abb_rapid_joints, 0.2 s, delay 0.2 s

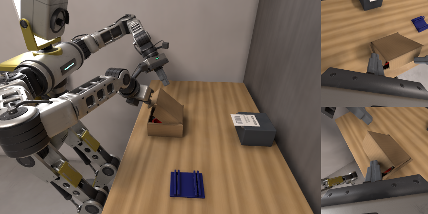R joints 98 52 -93 122 -88 46 3, 426 -48 135, 30 64 -71, 93 -38 5, 0. L joints 113 44 -103 116 -99 58 44, 484 84 155, 51 -32 -80, -55 -83 -2, 0. Torso joints 347. Base. Camera 564 -751 533, -11 85 -51, 99 12 -2
T_ROB_R: MoveAbsJ [98.3,51.9,-92.6,121.8,-88.3,46.2,2.7], vmax, fine, tool0;
T_ROB_R: g_MoveTo 0.0;
T_ROB_L: MoveAbsJ [113.4,43.6,-103.0,115.9,-98.9,58.0,44.0], vmax, fine, tool0;
T_ROB_L: g_MoveTo 0.0;
Set_torso [346.9];
Set_base [0.0,0.0,0.0];

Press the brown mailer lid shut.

T_ROB_R: MoveAbsJ [96.4,52.9,-92.6,121.6,-88.4,44.0,-3.2], vmax, fine, tool0;
T_ROB_L: MoveAbsJ [109.8,30.3,-101.0,98.2,-84.4,62.7,24.9], vmax, fine, tool0;
